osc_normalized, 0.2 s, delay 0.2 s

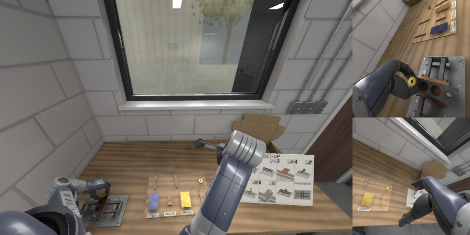R 466 -38 399, 0 0 -100, 100 0 0, 96, tips 15 -12 123, 21 106 124, 4 106 125, -13 107 122, -28 104 102. L 325 544 76, 2 0 -100, -89 45 -1, 23, tips 17 -27 124, 24 -64 126, 6 -65 125, -10 -43 56, -22 -42 51. Base. Camera 118 31 803, 82 27 -51, 31 -95 0

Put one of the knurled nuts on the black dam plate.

[0.000, 0.000, 0.000, 0.000, 0.000, 0.000, -1.00, 0.000, 0.000, 0.000, 0.000, 0.000, 0.000, 0.000, 0.000, 0.000, 0.000, 0.000, 0.000, 0.000, 0.000, 0.000, 0.006, 0.002, -0.006, -0.005, -0.002, -0.652, 0.83, 0.000, 0.000, 0.000, 0.000, 0.000, 0.000, 0.000, 0.000, 0.000, 0.000, 0.000, 0.000, 0.000, 0.000, 0.000, 0.000, 0.000, 0.000]
